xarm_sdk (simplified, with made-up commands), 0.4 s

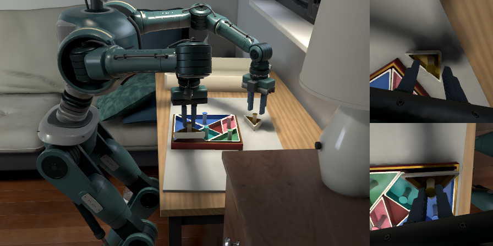R 318 -64 89, 1 -1 -100, -98 -20 -1, 16. L 557 100 75, 0 -1 -100, 73 -69 0, 41. Base. Camera 340 -1382 695, -2 91 -42, 100 3 1
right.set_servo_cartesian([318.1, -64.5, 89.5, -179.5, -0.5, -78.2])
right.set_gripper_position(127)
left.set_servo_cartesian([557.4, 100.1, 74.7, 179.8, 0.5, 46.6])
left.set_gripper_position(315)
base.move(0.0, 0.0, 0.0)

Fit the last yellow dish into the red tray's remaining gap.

right.set_servo_cartesian([320.8, -65.9, 84.3, -180.0, -0.3, -78.7])
right.set_gripper_position(6)
left.set_servo_cartesian([556.0, 98.8, 69.2, 179.8, 0.5, 46.7])
base.move(-0.2, -0.1, 0.0)
